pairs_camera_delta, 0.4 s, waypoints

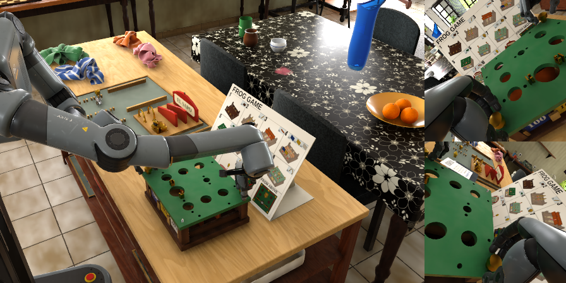R 91 146 1260, 0 82 58, -7 -58 81, 32, tips 17 22 123, 26 71 125, 6 71 125, -13 40 66. L -207 83 1353, 1 81 58, -84 32 -44, 32, tips 17 -22 123, 26 -71 125, 6 -71 125, -13 -40 66. Base. Camera 983, -1 -82 -58

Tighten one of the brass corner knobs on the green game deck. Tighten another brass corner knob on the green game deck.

R: position x=+0 y=+0 z=+1 rotation rx=-0.1 ry=+0.0 rz=+0.1 grip=-9 thumb thumb_x=+0 thumb_y=+4 thumb_z=+1 index index_x=-1 index_y=-6 index_z=+0 middle middle_x=+0 middle_y=-5 middle_z=+0 ring ring_x=+0 ring_y=+0 ring_z=-1 | L: position x=+0 y=+0 z=+0 rotation rx=+0.0 ry=+0.0 rz=+0.1 grip=-9 thumb thumb_x=+0 thumb_y=-4 thumb_z=+0 index index_x=+0 index_y=+5 index_z=+0 middle middle_x=+0 middle_y=+5 middle_z=+0 ring ring_x=+0 ring_y=+0 ring_z=-1 | base forward=+0 left=+0 turn_left=+0.0
